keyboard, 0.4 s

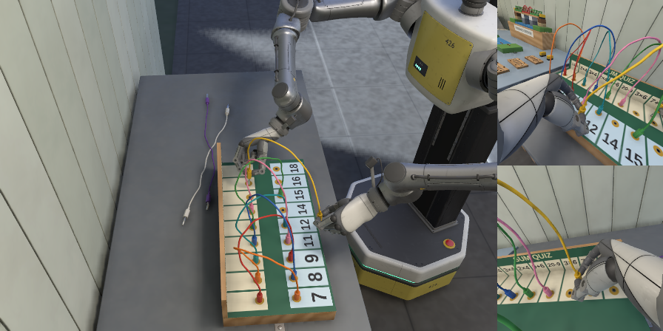R 4 952 918, -13 71 -69, -98 0 19, 1, tips 18 38 122, 19 62 124, 7 49 68, -11 46 61. L 188 946 754, -57 71 42, 59 0 80, 1, tips 18 -38 122, 19 -62 124, 7 -48 68, -11 -46 60. Base. Camera 1056, 0 71 71, 100 0 0

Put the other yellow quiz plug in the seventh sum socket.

R> d2 f1 s28 x1 thumb -1 -4 2 index -2 5 3 L> a32 f3 s2 x1 thumb 0 2 1 index 0 -3 1
